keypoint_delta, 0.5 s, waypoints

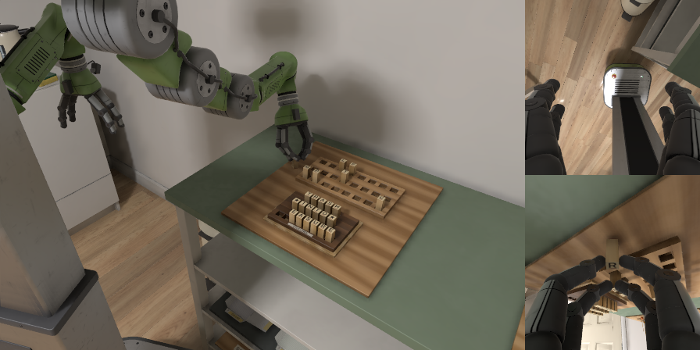R 93 606 937, 16 87 -46, 94 0 34, 15, tips 18 -15 147, 18 16 146, -18 10 147, -18 -8 147. L -461 472 903, 0 100 0, 97 0 -24, 126, tips 18 74 147, 18 -74 147, -18 -74 147, -18 74 147. Base. Camera 665, -1 58 81, 100 2 0

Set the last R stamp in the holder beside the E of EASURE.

R500500500514500505486499495t500506498i500491497m500491497r500509496 L500500499500500501500500501 B500500500
